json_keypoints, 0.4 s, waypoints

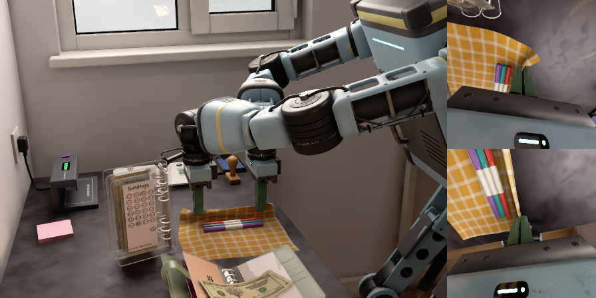R 426 -38 35, 0 0 -100, 13 -99 0, 2. L 576 -22 37, 0 -1 -100, 14 -99 1, 2. Base. Camera 600 1080 561, -7 -94 -32, -100 9 -2
{"right": {"points": [425.4, -38.6, 154.6, 424.6, -27.4, 34.6, 427.3, -49.0, 34.6]}, "left": {"points": [576.1, -21.1, 157.2, 577.9, -33.1, 37.3, 574.9, -11.5, 37.1]}, "base": [0.0, 0.0, 0.000]}

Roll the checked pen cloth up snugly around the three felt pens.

{"right": {"points": [418.0, 18.7, 154.5, 417.0, 28.8, 34.6, 419.6, 8.9, 34.5]}, "left": {"points": [568.8, 43.7, 155.9, 570.5, 30.7, 36.0, 567.3, 53.9, 35.8]}, "base": [0.1, -0.2, 0.000]}
